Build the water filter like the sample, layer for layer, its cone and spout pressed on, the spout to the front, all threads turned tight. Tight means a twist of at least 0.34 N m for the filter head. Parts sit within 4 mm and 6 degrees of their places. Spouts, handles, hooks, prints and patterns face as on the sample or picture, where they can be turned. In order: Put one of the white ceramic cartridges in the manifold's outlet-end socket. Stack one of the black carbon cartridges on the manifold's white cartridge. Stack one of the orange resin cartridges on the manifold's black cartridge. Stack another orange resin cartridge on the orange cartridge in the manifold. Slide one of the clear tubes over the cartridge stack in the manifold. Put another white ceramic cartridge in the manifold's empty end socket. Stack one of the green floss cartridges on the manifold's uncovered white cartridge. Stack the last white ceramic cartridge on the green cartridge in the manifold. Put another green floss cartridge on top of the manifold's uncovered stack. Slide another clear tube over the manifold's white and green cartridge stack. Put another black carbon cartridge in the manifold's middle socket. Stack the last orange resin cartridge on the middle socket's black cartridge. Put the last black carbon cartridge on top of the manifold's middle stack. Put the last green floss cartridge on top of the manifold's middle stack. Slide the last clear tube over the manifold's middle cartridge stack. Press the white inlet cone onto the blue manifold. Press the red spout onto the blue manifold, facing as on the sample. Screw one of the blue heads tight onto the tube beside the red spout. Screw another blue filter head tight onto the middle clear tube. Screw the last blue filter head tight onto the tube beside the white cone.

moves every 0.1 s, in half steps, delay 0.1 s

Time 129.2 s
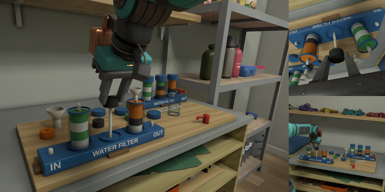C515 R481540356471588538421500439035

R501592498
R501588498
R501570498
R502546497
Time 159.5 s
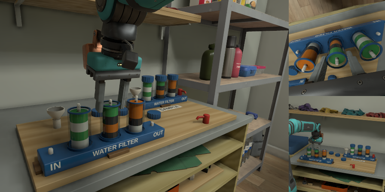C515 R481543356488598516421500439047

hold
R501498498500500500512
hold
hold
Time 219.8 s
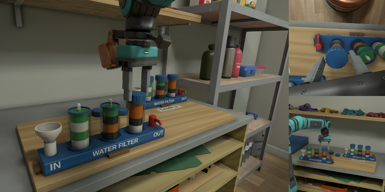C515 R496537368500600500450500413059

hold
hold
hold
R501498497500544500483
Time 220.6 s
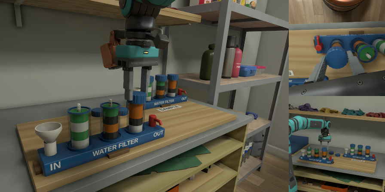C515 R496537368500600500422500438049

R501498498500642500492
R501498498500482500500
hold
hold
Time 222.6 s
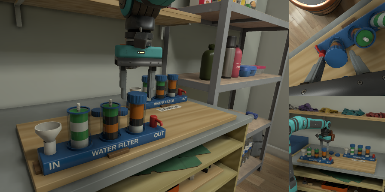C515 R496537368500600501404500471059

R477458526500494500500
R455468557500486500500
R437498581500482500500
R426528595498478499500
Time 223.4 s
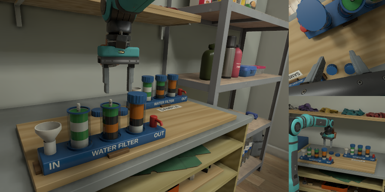C515 R479541390501600500411501455059

R423568593500478500500
R426568594500478500500
R429566588499480502500
R435560580501482503500
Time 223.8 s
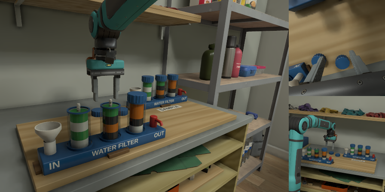C515 R467552405501600500417501444059

R450544560502486501500
R469526537502490501500
hold
hold
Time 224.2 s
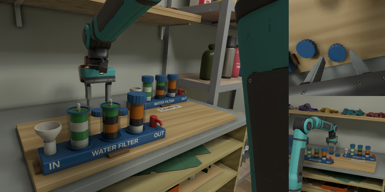C515 R461558413500600500421500439059

hold
hold
R500516497
R501534496
R501544496
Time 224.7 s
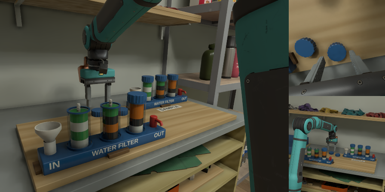C515 R461560413500600500421500439059

R500538497
R501524498
hold
hold
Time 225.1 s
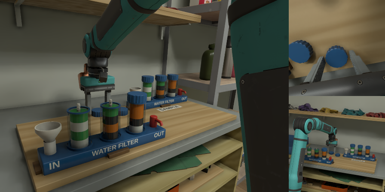C515 R461565413500600500421500439059

hold
hold
R500496497500500500483
hold
hold
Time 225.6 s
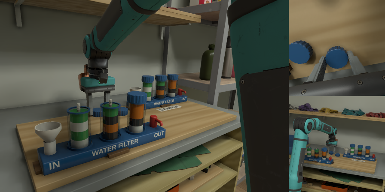C515 R461566412500600500421500439049

hold
R502484494
R505462484500500500492
R513436460500498500500
R525420428500496500500
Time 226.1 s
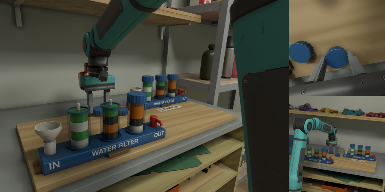C515 R461561411500600500421500439049

R535412403500494500500
R541410390500492500500
R541410384500492500500
R542412382500492500500
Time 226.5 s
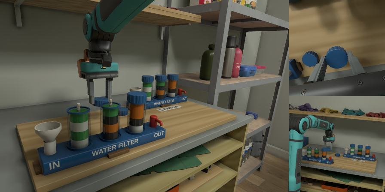C515 R467548395500600500423500436049

R542412381500492500500
R543412382498492499500
R543414381498492499500
R545416381499492499500
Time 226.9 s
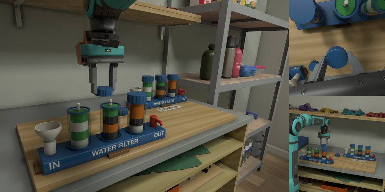C515 R473535377500600501426501432049

R543432382500492500500
R540458387500492500500
R532482409
R522496443
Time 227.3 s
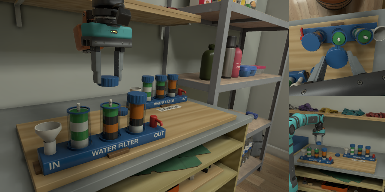C515 R480526360500600501429501429049

hold
hold
R501498496
hold
hold
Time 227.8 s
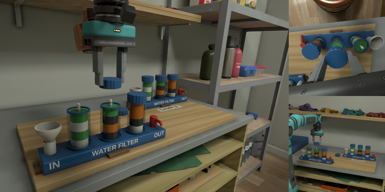C515 R481527356500600500429501429049

R501498499
hold
R503498500
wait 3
R503518497
R503538494
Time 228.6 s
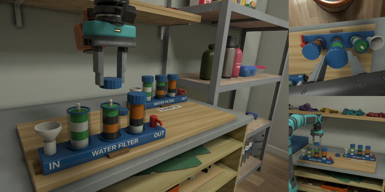C515 R481527356500600500429501429049

R503542494
R501536496
R501528499
R501526499
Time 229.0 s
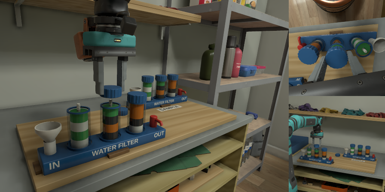C515 R481533356500600500429501429049

R501518499
R501510499
hold
hold
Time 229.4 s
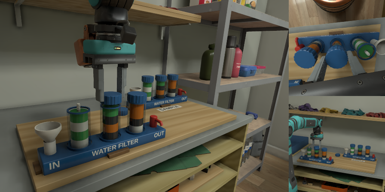C515 R481536356500600500429500429049

R501498499
hold
R501498499500506500500
R501500499500542500500
R501500499500584500500
R501502499500618500500
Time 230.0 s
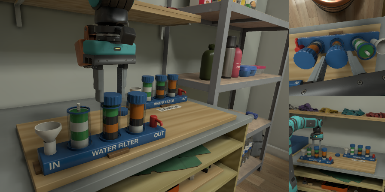C515 R481536356500600500423500436049

R501504498500634500500
R503504499502640501500
R502504499502642501500
R502504498500644500500
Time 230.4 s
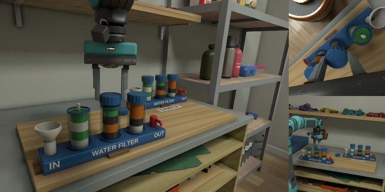C515 R481536356500600500400500502049

R502504500500644500500
R502504499500644500500
R502504499501642502500
R502504499501642502500
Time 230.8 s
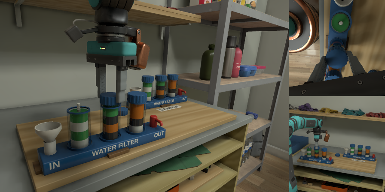C515 R481536356500600500430500571049

R501504498502642501500
R501504498502644501500
R502504499502644501500
R502504498502644500500
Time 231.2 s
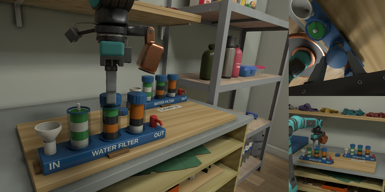C515 R481536356500600500490500599049

R502504498502636500500
R502504499502600499500
hold
hold
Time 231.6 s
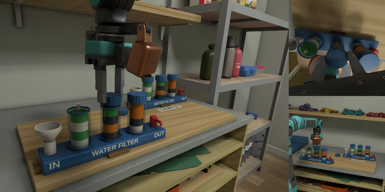C515 R481536356500600500562500579049

hold
hold
hold
R501498499500500500500
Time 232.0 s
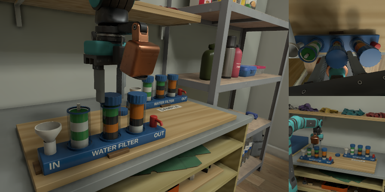C515 R481536356500600500566500575049

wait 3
R501500499501454499511
R501502499501408499500
R502500499502368499500
R502498499500352500500
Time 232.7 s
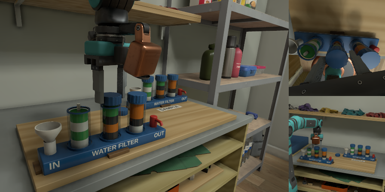C515 R481536356500600500552500585060

R502496499500348500500
R502496500500346500500
R500496498500346500500
R501496498500346500500
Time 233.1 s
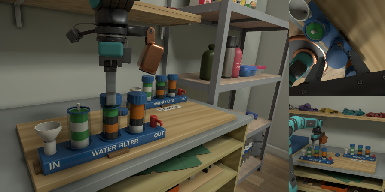C515 R482536356500600500465500594060

R501498498500346500500
R501498498500346500500
R502498499500346500500
R502498499500346500500
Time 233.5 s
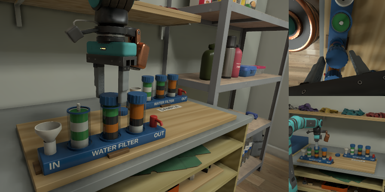C515 R481536356501600500407500537060

R499498498500346500500
R500498498500346500500
R500498498500346500500
R501498498500346500500
